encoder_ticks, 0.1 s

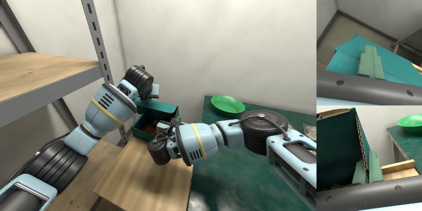R joints 111 18 -110 99 2 -113 117, 622 -158 142, 85 -53 -8, -53 -85 -2, 3. L joints 99 -3 -47 70 25 -85 33, 707 -35 221, 65 -17 -74, -26 -97 0, 0. Torso joints 359. Base. Head -8 36. Camera 217 -12 526, 80 -11 -59, -14 -99 0
3313,2253,791,3170,2072,766,3378,3,3179,2009,1517,2841,2327,1086,2427,0,359,0,0,2048,1959,2459

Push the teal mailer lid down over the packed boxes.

3312,2251,791,3167,2072,767,3379,27,3177,2010,1517,2844,2327,1085,2428,0,359,0,0,2048,1959,2459
